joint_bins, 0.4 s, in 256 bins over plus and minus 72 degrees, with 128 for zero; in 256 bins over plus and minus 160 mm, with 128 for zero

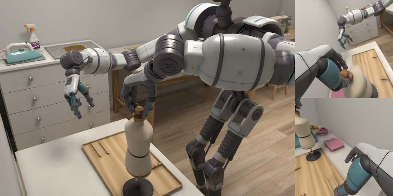R joints 74 27 -41 79 84 -76 -3, 788 -38 206, -35 35 -87, 70 71 0, 60, tips 21 3 153, 22 112 154, 9 55 93. L joints 135 68 -108 100 122 -62 -38, 677 332 389, 0 -1 -100, -45 90 -1, 28, tips 22 -34 153, 34 -82 155, 9 -82 155. Torso joints 497. Camera 976 1015 833, -38 -79 -48, -91 42 3

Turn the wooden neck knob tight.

128 128 128 128 128 128 128 129 128 128 128 128 128 128 128 128 128 128 128 128 128 128 128 128 74 128 128 128 128 128 127 128 127 128 128
